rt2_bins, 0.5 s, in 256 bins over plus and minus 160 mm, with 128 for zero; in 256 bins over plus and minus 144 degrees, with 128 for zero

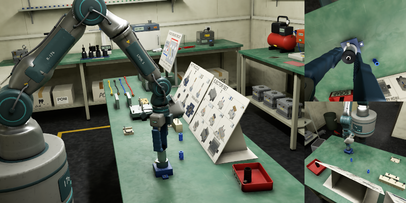R 530 136 113, -1 1 -100, 45 89 0, 34. Base. Camera 475 -1077 684, 2 95 -30, 100 -4 -7

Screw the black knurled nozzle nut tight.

0 134 117 129 128 128 81 199 128 128 128
